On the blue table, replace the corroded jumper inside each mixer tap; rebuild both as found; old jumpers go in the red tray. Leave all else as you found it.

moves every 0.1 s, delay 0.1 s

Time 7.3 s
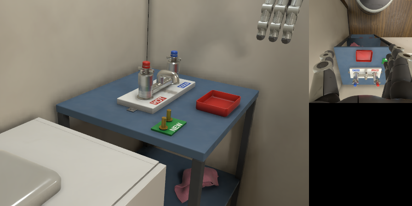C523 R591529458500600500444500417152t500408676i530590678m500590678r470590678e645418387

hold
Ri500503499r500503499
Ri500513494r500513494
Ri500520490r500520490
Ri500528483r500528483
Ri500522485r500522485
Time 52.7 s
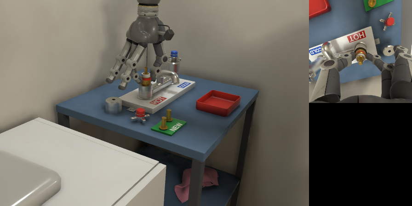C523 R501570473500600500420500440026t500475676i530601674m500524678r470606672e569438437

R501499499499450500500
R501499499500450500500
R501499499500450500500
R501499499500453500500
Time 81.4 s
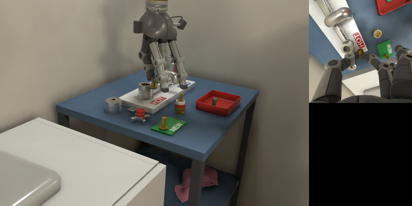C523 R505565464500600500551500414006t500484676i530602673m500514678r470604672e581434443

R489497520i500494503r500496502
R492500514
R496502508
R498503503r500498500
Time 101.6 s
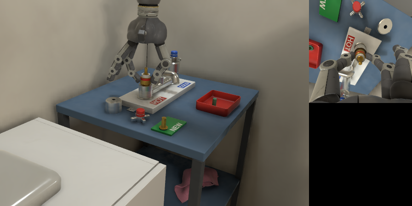C523 R500570472499600500404500530026t500473675i530599675m500523678r470602674e565438431

R501499501500550499500i500496502r500498501
R501499501500546499500r500497501
R501500501500541500500
R501499500500531500500
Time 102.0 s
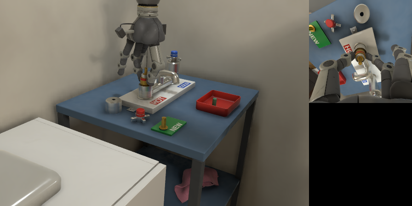C523 R500570473500600500448500586026t500473675i530595676m500523678r470596676e560438425

R501499500500521500500t500507498m500489496
R501500500500510500500t500502499m500496499r500501500
R501499500500501500500t500499500m500501500
R501499500500497500500t500498500m500502500
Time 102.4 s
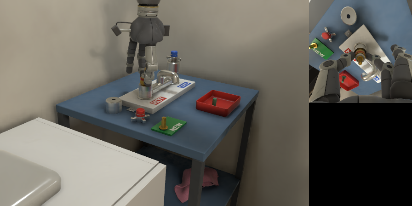C523 R500570473500600500473500596027t500473676i530595677m500523678r470595676e558439422

R501500500500494500500t500497500m500503500
R501500500500485500500t500496500m500504500
R500500500500475500500
R500500500500463500500t500499500i500515492m500504500r500514492
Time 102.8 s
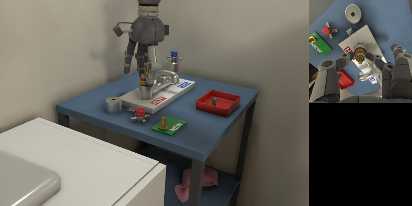C523 R501570473500600500461500592033t500470676i530594677m500527678r470596676e559438423

R500500499500454500500i500517491r500520488
R500500499500451500500t500499500i500517490r500522486
R500499500500450500500i500515490r500515489
R499499500500450500500i500512491r500510492
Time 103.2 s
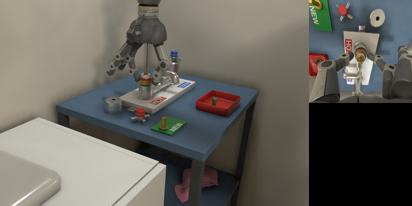C523 R501570472500600500414500550039t500468676i530610668m500530678r470614666e563438429

R500500500500450500500i500510492r500506495
R500500500500450500500i500506495
R500500500500450500500
R500500500500450500500
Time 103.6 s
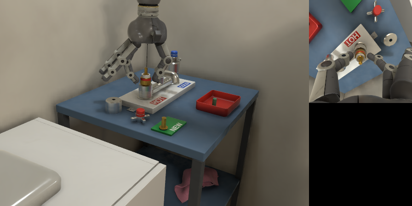C523 R500570472500600500406500466040t500467676i530623658m500530678r470624657e567438435

R500500500500450500500i500501499
R500500500500450500500
R501500500500450500500
R501500500500451500500
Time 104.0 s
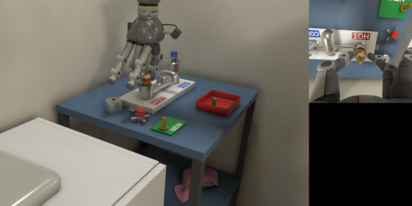C523 R500570472500600500448500415040t500467676i530624658m500530678r470624657e571439442

R500500500500451500500
R500500500500454500500i500502498
R500500500500459500500
R500500500500469500500
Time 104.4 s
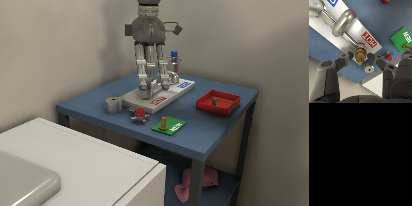C523 R501570472500600500527500404040t500467676i530623658m500530678r470624657e575441447

R500500500500480500500
R500500500500490500500
hold
R500500500500500500500
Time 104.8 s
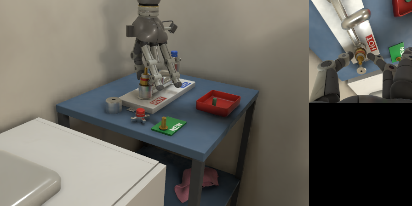C523 R501570472500600500552500414040t500467676i530623659m500530678r470624657e577442450

hold
Rt500504500i500502498m500495500
Rt500505500m500494500
R500500500500501500500m500494500
R500500500500502500500t500505500m500494499
R500500500500503500500t500505500m500494499
